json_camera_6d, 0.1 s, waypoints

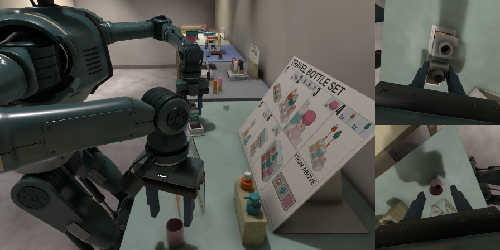R -30 165 449, 1 89 45, -94 -14 31, 56. L 21 -49 889, 5 89 45, 99 -11 10, 38. Base. Camera 428, -2 -89 -46
{"right": {"position": [-0.030, 0.165, 0.449], "rotation": [-0.336, 0.428, -0.839, -0.942, -0.140, 0.306], "gripper": 0.056}, "left": {"position": [0.021, -0.049, 0.889], "rotation": [-0.141, -0.443, 0.885, 0.989, -0.107, 0.104], "gripper": 0.038}, "base": [0.000, 0.000, 0.000]}

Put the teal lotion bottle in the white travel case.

{"right": {"position": [-0.025, 0.186, 0.461], "rotation": [-0.150, 0.454, -0.879, -0.989, -0.054, 0.141], "gripper": 0.056}, "left": {"position": [0.021, -0.049, 0.889], "rotation": [-0.141, -0.443, 0.886, 0.989, -0.107, 0.104], "gripper": 0.052}, "base": [0.000, 0.000, 0.000]}
